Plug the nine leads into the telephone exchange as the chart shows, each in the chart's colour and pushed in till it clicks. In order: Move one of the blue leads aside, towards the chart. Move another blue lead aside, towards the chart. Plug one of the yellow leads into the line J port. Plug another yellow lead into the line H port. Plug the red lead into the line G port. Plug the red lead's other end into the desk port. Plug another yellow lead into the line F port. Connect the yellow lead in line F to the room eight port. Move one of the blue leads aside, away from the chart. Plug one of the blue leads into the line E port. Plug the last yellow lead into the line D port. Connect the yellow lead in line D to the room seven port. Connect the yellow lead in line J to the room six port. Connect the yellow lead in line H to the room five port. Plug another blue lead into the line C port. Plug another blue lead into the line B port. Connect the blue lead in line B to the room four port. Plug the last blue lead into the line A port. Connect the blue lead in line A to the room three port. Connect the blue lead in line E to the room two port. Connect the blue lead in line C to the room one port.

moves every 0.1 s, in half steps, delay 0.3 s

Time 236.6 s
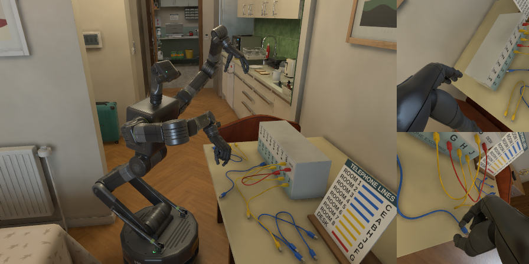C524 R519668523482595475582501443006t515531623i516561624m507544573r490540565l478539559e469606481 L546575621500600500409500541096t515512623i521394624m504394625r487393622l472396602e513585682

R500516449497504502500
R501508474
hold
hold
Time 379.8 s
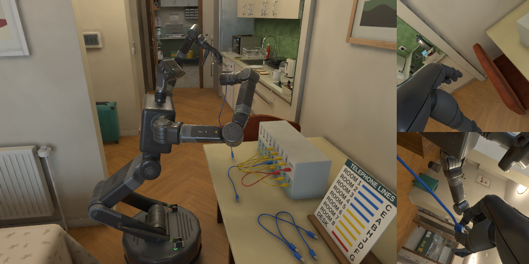C524 R533592612510530595401500510000t515538624i516558625m507545563r490543556l478542551e530629518 L516576681500600500401500486096t515512623i521394624m504394625r487393622l472396602e455585715

R527582444471550485500e455492422
R525576449467548482500e461480439
R523570454464546479500
R518566459460542479500
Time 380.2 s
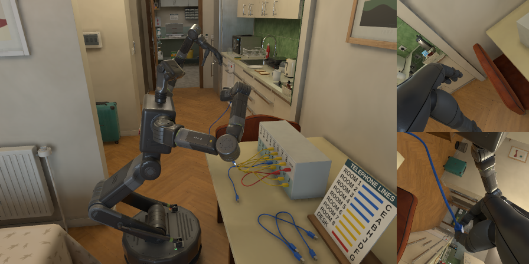C524 R540614602543544579410512542000t516538624i516558625m507545563r490543556l478542551e522634498 L516575681500600500401500486096t515512623i521394624m504394625r487393622l472396602e455585715

R516564462458540480500
R515560465457540478500
R514558467457538478500
R514560467455536479500
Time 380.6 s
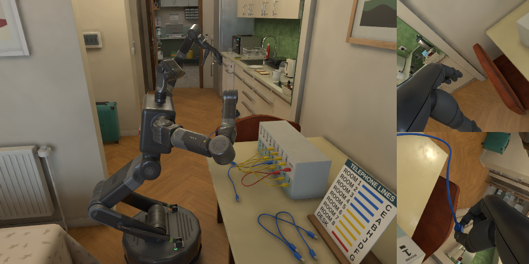C524 R546631590572552547432537563000t516538624i516558625m507545563r490543556l478542551e515629488 L516575680500600500401500486096t515512623i521394624m504394625r487393622l472396602e455585715

R514562469454536482500
R514562474452534482500e534476559
R516564477450534483500e537478571
R518566481449532484500
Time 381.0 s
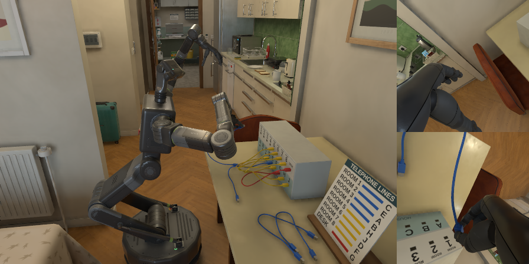C524 R550645581588548507458567562000t516538624i516558625m507545563r490543556l478542551e518625492 L516575681500600500401500486096t515512623i521394624m504394625r487393622l472396602e455585715

R517570485448528487500e536494592
R523574487447528489500e531478600
R534578489447528489500e525470612
R558574493459522492500e517486598
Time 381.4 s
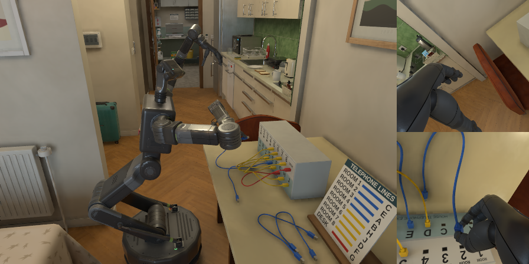C524 R554658575590532470482590540000t516538624i516558625m507545563r490543556l478542551e526622507 L516575681500600500401500485096t515512623i521394624m504394625r487393622l472396602e455585715

R575566496472516496500e511514572
R567548498484508499500
R547528501
R522510501
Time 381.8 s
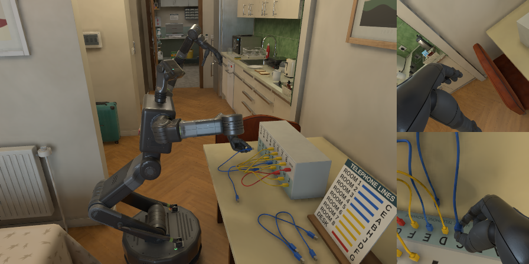C524 R563674572583508445495600507000t516538624i516558625m507545563r490543556l478542551e531617528 L516575681500600500401500485096t515512623i521394624m504394625r487393622l472396602e455585715

Rt502523491i504476489
Rt502515495i503484494m500500499
Rt501510497i501488496
hold
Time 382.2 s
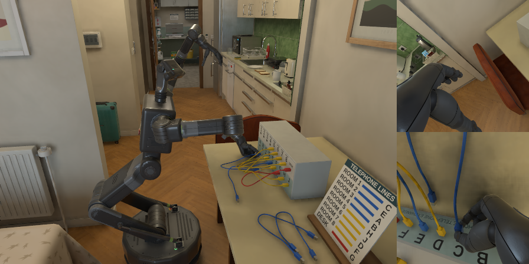C524 R573680572581503441496600499000t516538624i516558625m507545563r490543556l478542551e532621534 L516575681500600500401500486096t515512623i521394624m504394625r487393622l472396602e455585715

hold
Rt502512496m500500501
R502498499
R505500502496502500500
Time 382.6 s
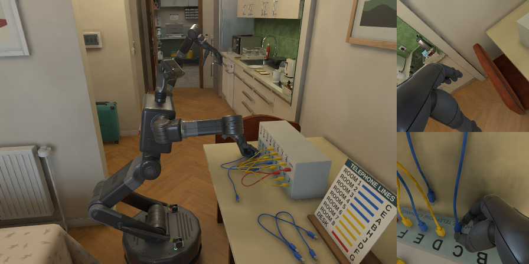C524 R573681572581504442495600500000t516536624i516558625m507545562r490543556l478542551e532621534 L516575681500600500401500486096t515512623i521394624m504394625r487393622l472396602e455585715

R510500502493502499500
R512498501
R513498499
R511498499
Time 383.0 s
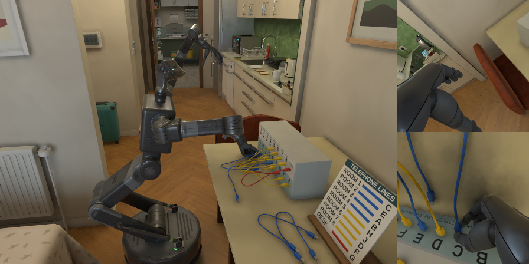C524 R574681572581503441495600499000t516536624i516558625m507545563r490543556l478542551e532622535 L516575681500600500401500486096t515512623i521394624m504394625r487393622l472396602e455585715

R509498500
R506498499t500511496
R504498498
hold
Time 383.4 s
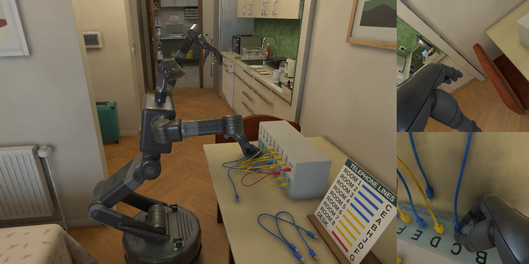C524 R577681573581501441496600497000t516536624i516558625m507545563r490543556l478542551e532622537 L516575681500600500401500485096t515512623i521394624m504394625r487393622l472396602e455585715

hold
hold
R504496498500500504500t500514495i503485494
R509494500499502507500t500516494i503482493
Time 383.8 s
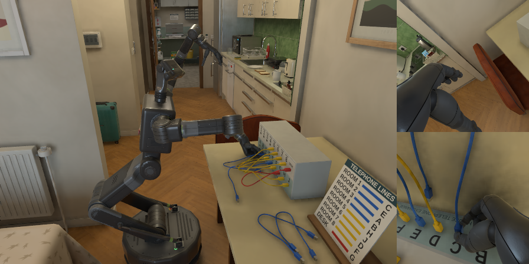C524 R578681573581502441496600497000t516536624i516558625m507545563r490543556l478542551e532622537 L516575681500600500401500486096t515512623i521394624m504394625r487393622l472396602e455585715

R511494499499502507500t501519493i504480491
R513496499501502506500t501523491i504477489
R513496499501500506500t501527488i504473486
R514496498499500507500t501530485i503470483
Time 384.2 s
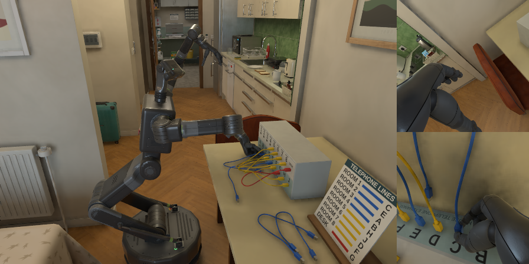C524 R579680573580504440492600496000t516537624i516558625m507545563r490543556l478542551e532622537 L516575681500600500401500486096t515512623i521394624m504394625r487393622l472396602e455585715

R516496497t501533483i505467481
R518496496499500503500t502536480i507464477
R516496497t501535481
hold
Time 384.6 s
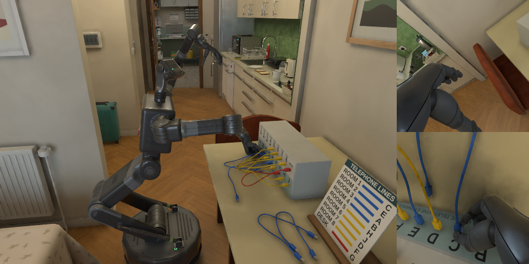C524 R580680573579508440487599496000t518537624i517558625m507545563r490543556l478542551e532622538 L516575681500600500401500486096t515512623i521394624m504394625r487393622l472396602e455585715

hold
hold
hold
R503498497t500533483i508465479
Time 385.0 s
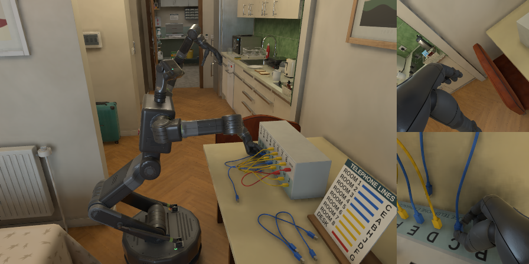C524 R581680573579509439486599495000t518538623i516558625m507545563r490543556l478542551e532622538 L516575681500600500401500486096t515512623i521394624m504394625r487393622l472396602e455585715

R495498498t499524489i505473487
R495498498t500509497i502490497
Rt501500500i500501500
Rt501499500i500501500
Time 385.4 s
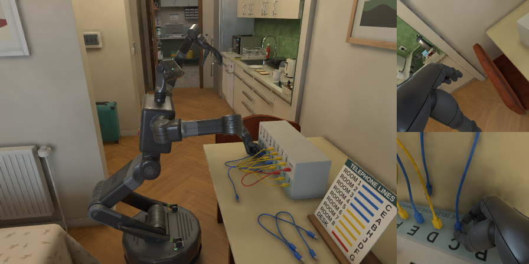C524 R581680573579508440486599495000t518538623i516558625m507545563r490543556l478542551e532622538 L516575681500600500401500486096t515512623i521394624m504394625r487393622l472396602e455585715

R497498497t500499499i499502499
Rt500499499
Rt500493500i500505500m500500502r500499501l500499501
Rt498491501i499507501m500501504r500497503l501498503
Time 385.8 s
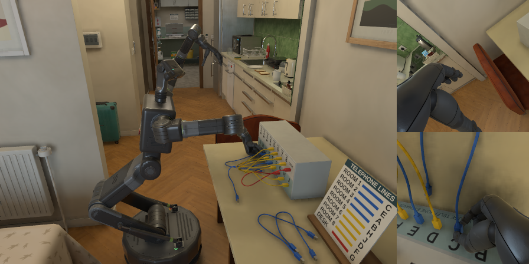C524 R581680573579508440486599496002t518536624i516560625m507545563r490543556l478542551e532622538 L516575681500600500401500485096t515512623i521394624m504394625r487393622l472396602e455585715

Rt498493501i500505501m500499506r500498506l500498505
Rm500497506
Rt499499500m499499506r500500503
Rt499500500m499500505r500500502l501500502
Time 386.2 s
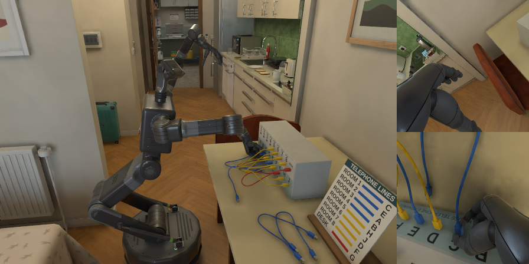C524 R581680573579508440486599496010t518530624i515565625m507545565r490541557l478540552e532622538 L516575681500600500401500486096t515512623i521394624m504394625r487393622l472396602e455585715

R496498500m500500502r500500502
R485496507m500500502r500500502l501500502
R472494515r500500502l500500502
R451482523500498500500r500500502
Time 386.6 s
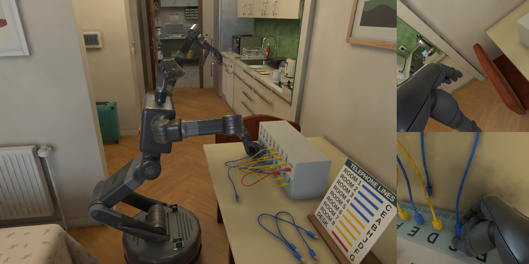C524 R580680573579508440486599495014t516527624i516567625m506543573r490540563l478539557e532622538 L516575681500600500401500486096t515512623i521394624m504394625r487393622l472396602e455585715

R431468523502496499500r500500502e498476510
R424452511502492499500
R424440498500490500500
R425434490500490500500e485428491
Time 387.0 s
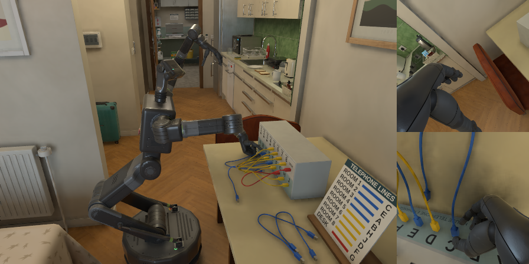C524 R575679577580508440486599495014t515527624i516567625m506543574r490540565l478539559e532622539 L516575681500600500401500486096t515512623i521394624m504394625r487393622l472396602e455585715

R427434490500490500500e476404500
R427432490500490500500e466398502
R428436487500490500500e465412501
R440448488500492500500e472440497
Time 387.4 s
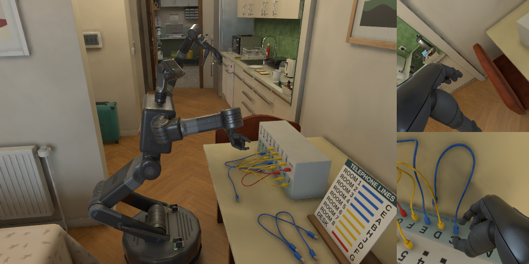C524 R559668578584509447487599495014t515527624i516567625m506543574r490540566l478539559e531611538 L516575681500600500401500486096t515512623i521394624m504394625r487393622l472396602e455585715

R456460491500496500500e478456499
R477476493500498500500e485472500
hold
hold
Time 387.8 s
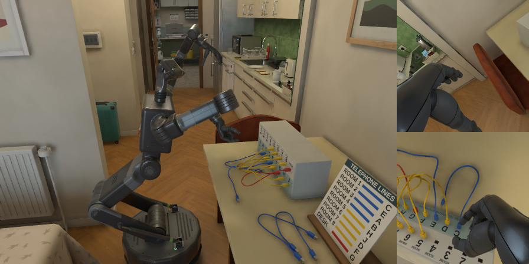C524 R543654576588508454487599494014t515527624i516567625m506543574r490540566l478539559e523591537 L516576681500600500401500485096t515512623i521394624m504394625r487393622l472396602e455585715

R499498498
B500500499
B503497490
B508493474
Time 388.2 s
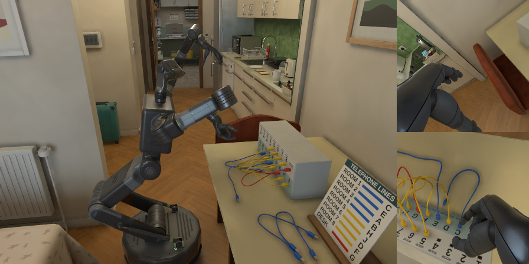C524 R541652576589508455487599494014t515527624i516567625m506543574r490540566l478539559e522589537 L516575681500600500401500486096t515512623i521394624m504394625r487393622l472396602e456585715

B513488457
B516484444
B518482437
B518482437
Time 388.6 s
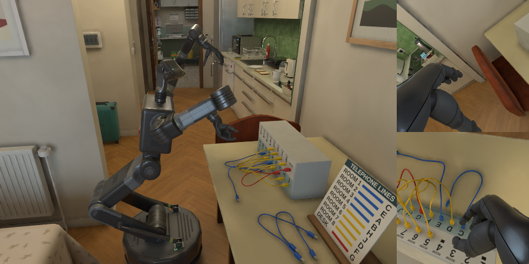C524 R541651572587508451488599494014t515527624i516567625m506543574r490540566l478539559e522589533 L520575677500600499401500489096t515512623i521394624m504394625r487393622l472396602e461585712

B516484444
B512488456
B507493473
hold
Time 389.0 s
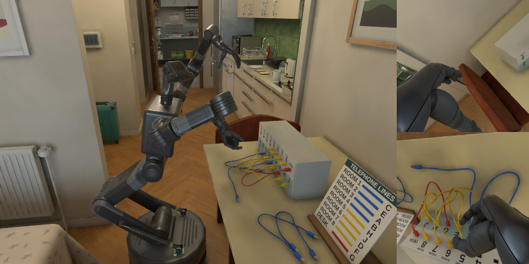C524 R545652544577509437486599497014t515527624i516567625m506543574r490540566l478539559e518589510 L543576651500600500400500507096t515512623i521394624m504394625r487393622l472396602e491584698

hold
hold
hold
hold
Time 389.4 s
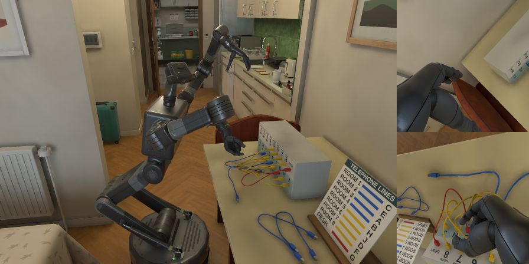C524 R544652530571509430486599498014t515527624i516567625m506543574r490540566l478539559e514589500 L552575638500600500401500516096t515512623i521394624m504394625r487393622l472396602e504585689

hold
hold
hold
R507490481510508499500e483486475
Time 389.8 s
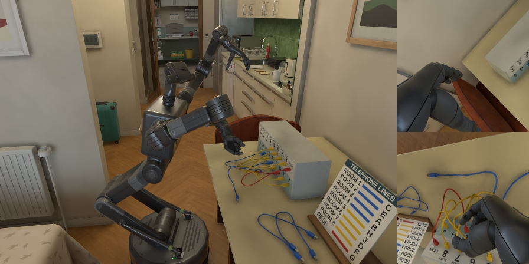C524 R544652532571508430486599497014t515527624i516567625m506543574r490540566l478539559e514589500 L551575639500600500401500516096t515512623i521394624m504394625r487393622l472396602e503585689

R519480456524518500500e462476446
R529464431537528499500e445482412
R537454416545536497500
R540460407548540494500
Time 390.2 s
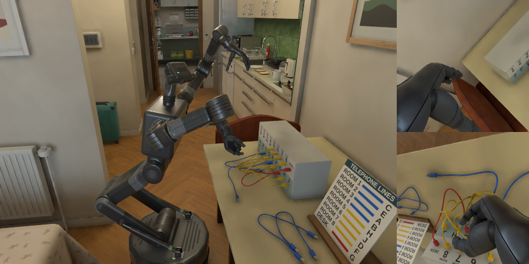C524 R545651530570510429486599500014t515527624i516567625m506543574r490540566l478539559e513588498 L551576639500600500401500516096t515512623i521394624m504394625r487393622l472396602e504585689

R541474409546538494500
R543484407543540491500
R543488405543542488500
R540492402542542487500
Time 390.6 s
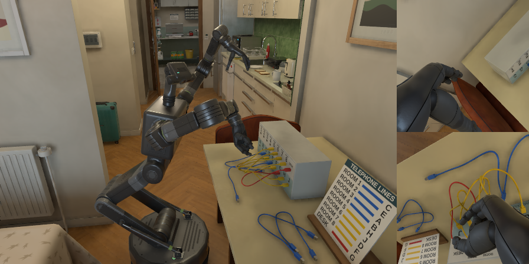C524 R552645513551533420493594534014t515527624i516567625m506543574r490540566l478539559e501588477 L551575639500600500401500516096t515512623i521394624m504394625r487393622l472396602e504585689

R539494400539542486500
R541490399539544484500
R541480399538544482500
R539454397534546480500
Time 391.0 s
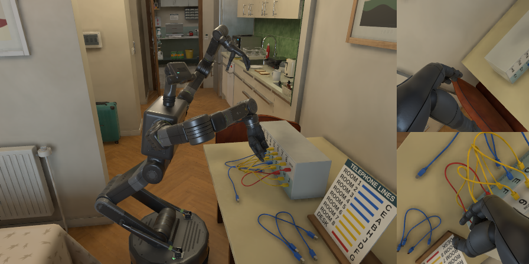C524 R560643493530556422514578561014t515527624i516567625m506543574r490540566l478539559e491597462 L551575639500600500401500516096t515512623i521394624m504394625r487393622l472396602e504585689

R539430397531546480500e488496495
R538416399528546477500e496486504
R535418401525544477500e509486510
R534444397522546477500e512492511
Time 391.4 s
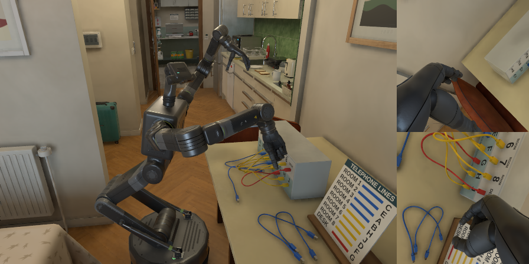C524 R569639471513574434545555570014t515527624i516567625m506543574r490540566l478539559e485603456 L551575639500600500401500516096t515512623i521394624m504394625r487393622l472396602e503585689

R535478393521550476500
R534512388517552474500
R531538394513548475500
R523578418509538481500 L497498500
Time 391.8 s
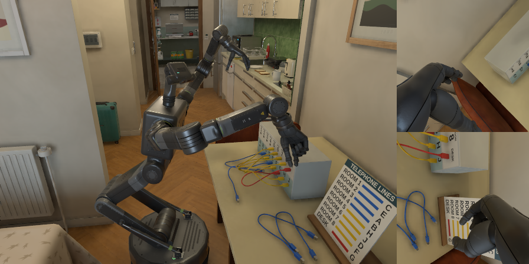C524 R577625449505585447575532558014t515527624i516567625m506543574r490540566l478539559e486600457 L551575639500600500401500516096t515512623i521394624m504394625r487393622l472396602e503585689

R516608446505526485500e486548475
R511624458502520487500
R509622462501518489500
R508624464500518492500
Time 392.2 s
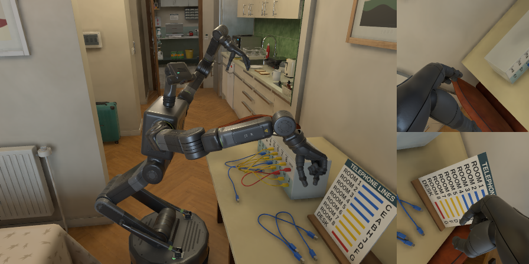C524 R584637426503590457595511529014t515527624i516567625m506543574r490540566l478539559e487610454 L551575638500600500401500516096t515512623i521394624m504394625r487393622l472396602e503585689

R510612467500516492500
R506586473500514492500e509532498
R502552485500508494500
R499522493500504497500
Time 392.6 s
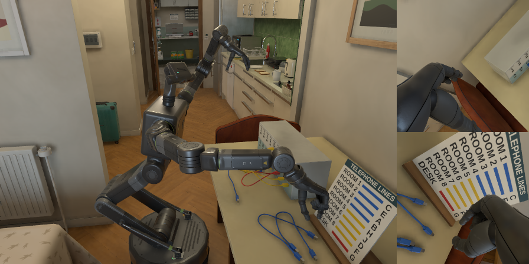C524 R586660419503591458598504517014t515527624i516567625m506543574r490540566l478539559e486618452 L551575638500600500401500516096t515512623i521394624m504394625r487393622l472396602e503585689

hold
hold
hold
hold
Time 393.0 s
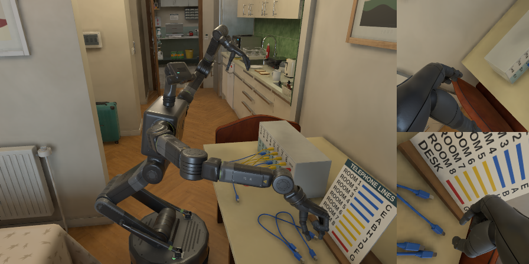C524 R587674414504591458600500510014t515527624i516567625m506543574r490540566l478539559e487623452 L551575638500600500401500516096t515512623i521394624m504394625r487393622l472396602e503585689

hold
R500498503
R500496506
hold
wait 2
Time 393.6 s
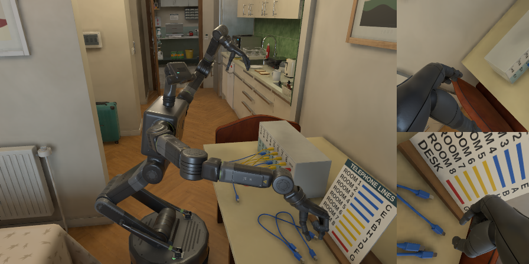C524 R587674414504591458600500510014t515527624i516567625m506543574r490540566l478539559e487624452 L551575638500600500401500516096t515512623i521394624m504394625r487393622l472396602e503585689

R497510500489500499500t500501500i500499500
R499524501478500496500t500508498i500492498m500500499r500500499
R498534504469500496500t499502500i499498500m500500501r499500500
R498538507465500497500t500505499i500495499m500501500r500500499
